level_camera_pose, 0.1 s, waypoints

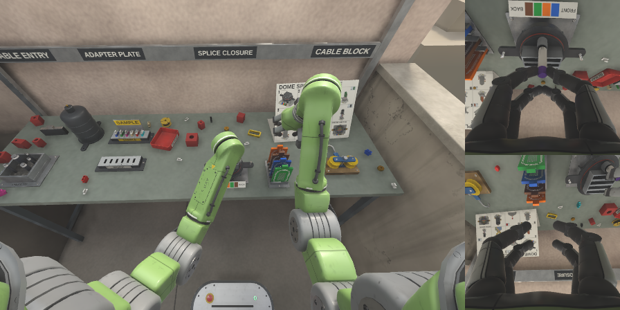R 188 472 480, 0 87 50, -100 0 0, 34, tips 18 -25 146, 18 25 147, -18 25 147, -18 -24 147. L -17 635 483, -1 85 53, -100 0 -3, 8, tips 18 11 145, 18 -13 146, -18 -5 145, -18 5 145. Base. Head 0 52. Camera 1605, 0 79 61, 100 0 0
R547618370500587550400500500034t500500500i500500500m500500500r500500500 L496659371499585553400500497008t500500500i500500500m500500500r500500500 B500500500 E500500

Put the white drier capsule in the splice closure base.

R547618370500587550400500500035r500499500 L496662371499585553400500498000t500477487i500534480m500531479r500469479 E504500
